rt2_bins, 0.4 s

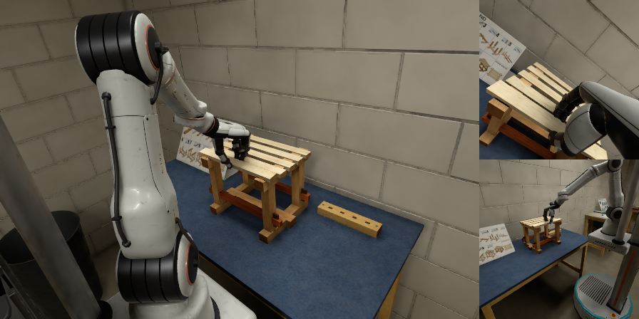R 552 316 299, 12 0 -99, 99 0 12, 30, tips 21 41 176, 33 91 178, 10 92 178, -14 60 80, -31 60 73. Base. Camera -75 -380 804, 60 64 -47, 69 -72 -10

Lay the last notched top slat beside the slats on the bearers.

0 128 128 124 126 127 128 228 128 128 128 128 128 128 128 128 128 128 128 128 128 128 128 128 128 128
